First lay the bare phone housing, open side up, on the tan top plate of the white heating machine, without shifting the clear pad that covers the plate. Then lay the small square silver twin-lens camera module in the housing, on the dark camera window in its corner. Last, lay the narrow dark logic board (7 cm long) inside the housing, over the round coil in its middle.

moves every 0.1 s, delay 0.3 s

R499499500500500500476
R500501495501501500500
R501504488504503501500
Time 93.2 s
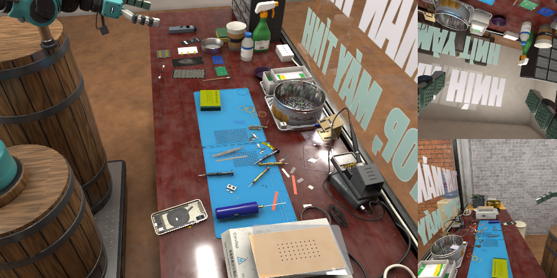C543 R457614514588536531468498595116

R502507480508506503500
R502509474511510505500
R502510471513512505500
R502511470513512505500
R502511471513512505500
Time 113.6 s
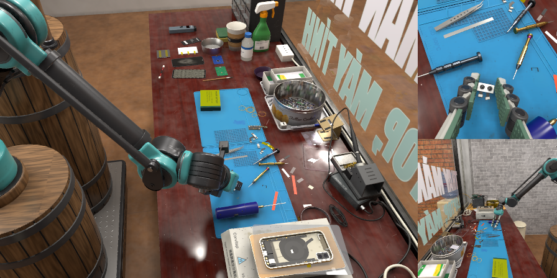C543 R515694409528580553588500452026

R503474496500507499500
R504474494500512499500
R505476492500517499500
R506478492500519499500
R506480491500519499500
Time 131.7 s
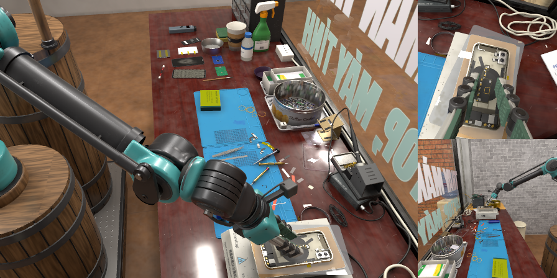C543 R540658343560580508513500401027

R480465498500500500540
R485475499500500500540
R490484500500500499540
R495491500500500499540
R497496500500501500540
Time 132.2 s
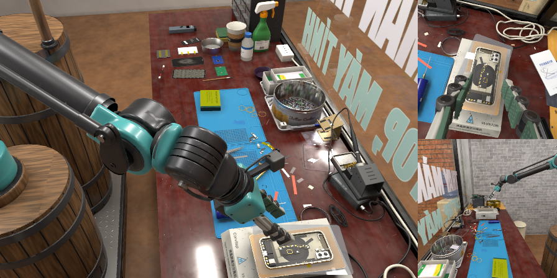C543 R531639341560580508513500401061

R499498500500500500540
R499499501500500500535
hold
R499498501
hold
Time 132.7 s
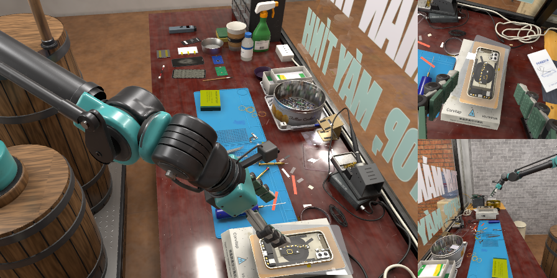C543 R529636341560579508513500401100

hold
hold
hold
hold
hold
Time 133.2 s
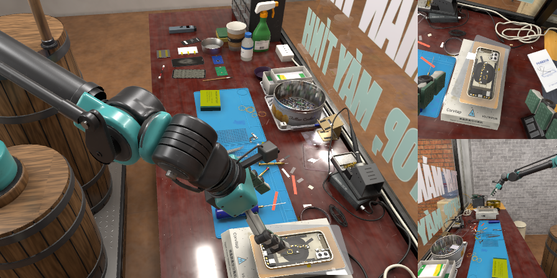C543 R529636341560580508513500401116

hold
hold
hold
hold
hold
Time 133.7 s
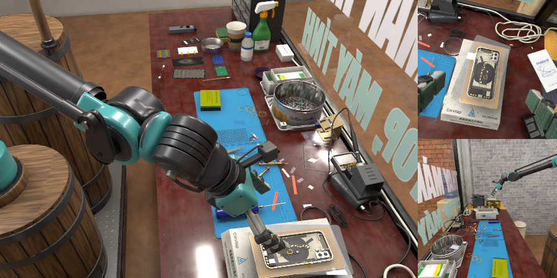C543 R529636341560580508513500401116

done
